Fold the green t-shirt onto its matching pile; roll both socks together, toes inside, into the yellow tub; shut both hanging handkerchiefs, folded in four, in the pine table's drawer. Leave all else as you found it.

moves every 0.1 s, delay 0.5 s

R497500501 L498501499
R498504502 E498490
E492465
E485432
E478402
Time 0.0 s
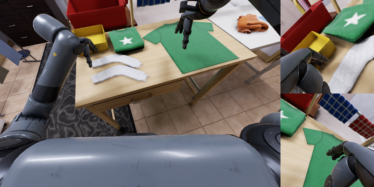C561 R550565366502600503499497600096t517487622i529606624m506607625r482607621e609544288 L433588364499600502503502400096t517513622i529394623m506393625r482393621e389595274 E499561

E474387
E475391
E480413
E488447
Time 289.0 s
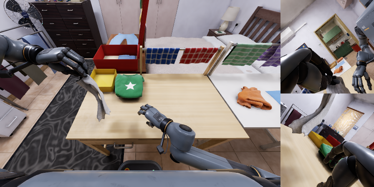C550 R508620315468587538444450567049t517514624i527580625m506580625r484580621e616594238 L447556327564577498423564503000t517453620i524442625m506443625r487450621e380576257 E500550

hold
hold
hold
hold
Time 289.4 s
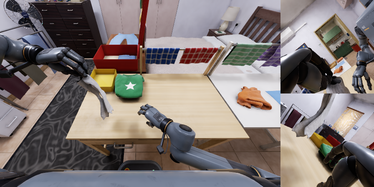C550 R508620315468587538444450567049t517514624i527580625m506580625r484580621e616594238 L447556327564577498423564503000t517453620i524442625m506443625r487450621e380576257 E500550

hold
hold
hold
hold
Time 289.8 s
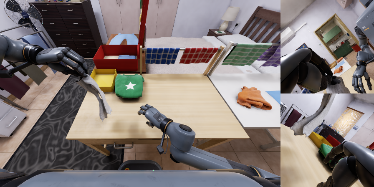C550 R508620315468587538444450567049t517514624i527580625m506580625r484580621e616594238 L447556327564577498423564503000t517453620i524442625m506443625r487450621e380576257 E500550

hold
hold
hold
hold
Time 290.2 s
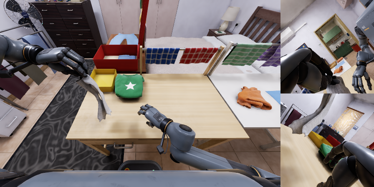C550 R508620315468587538444450567049t517514624i527580625m506580625r484580621e616594238 L447556327564577498423564503000t517453620i524442625m506443625r487450621e380576257 E500550

hold
hold
hold
hold
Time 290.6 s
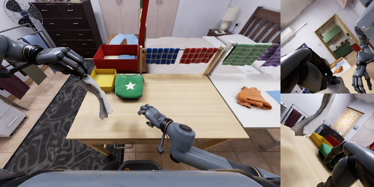C550 R508620315468587538444450567049t517514624i527580625m506580625r484580621e616594238 L447556327564577498423564503000t517453620i524442625m506443625r487450621e380576257 E500550

hold
hold
hold
hold
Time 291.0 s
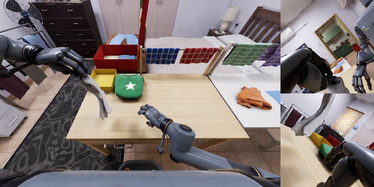C550 R508620315468587538444450567049t517514624i527580625m506580625r484580621e616594238 L447556327564577498423564503000t517453620i524442625m506443625r487450621e380576257 E500550

hold
hold
hold
hold
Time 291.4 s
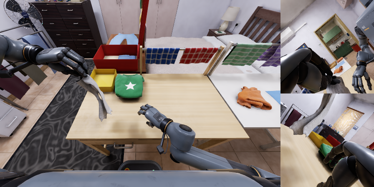C550 R508620315468587538444450567049t517514624i527580625m506580625r484580621e616594238 L447556327564577498423564503000t517453620i524442625m506443625r487450621e380576257 E500550

hold
hold
hold
hold
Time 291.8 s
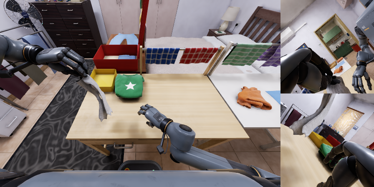C550 R508620315468587538444450567049t517514624i527580625m506580625r484580621e616594238 L447556327564577498423564503000t517453620i524442625m506443625r487450621e380576257 E500550

hold
hold
hold
hold
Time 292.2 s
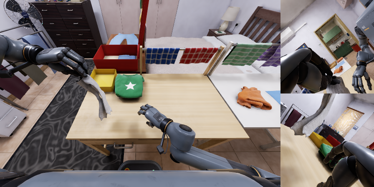C550 R508620315468587538444450567049t517514624i527580625m506580625r484580621e616594238 L447556327564577498423564503000t517453620i524442625m506443625r487450621e380576257 E500550

hold
hold
hold
hold
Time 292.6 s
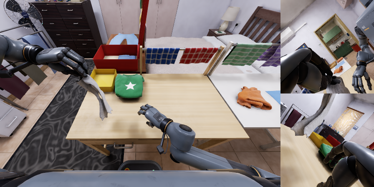C550 R508620315468587538444450567049t517514624i527580625m506580625r484580621e616594238 L447556327564577498423564503000t517453620i524442625m506443625r487450621e380576257 E500550

hold
hold
hold
hold
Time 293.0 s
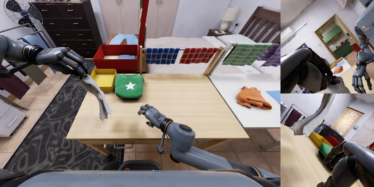C550 R508620315468587538444450567049t517514624i527580625m506580625r484580621e616594238 L447556327564577498423564503000t517453620i524442625m506443625r487450621e380576257 E500550

hold
hold
hold
hold
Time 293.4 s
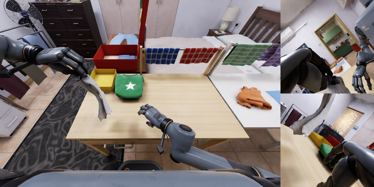C550 R508620315468587538444450567049t517514624i527580625m506580625r484580621e616594238 L447556327564577498423564503000t517453620i524442625m506443625r487450621e380576257 E500550

hold
hold
hold
hold
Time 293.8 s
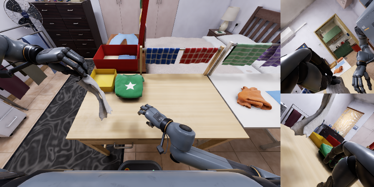C550 R508620315468587538444450567049t517514624i527580625m506580625r484580621e616594238 L447556327564577498423564503000t517453620i524442625m506443625r487450621e380576257 E500550

hold
hold
hold
L502500499500501500500
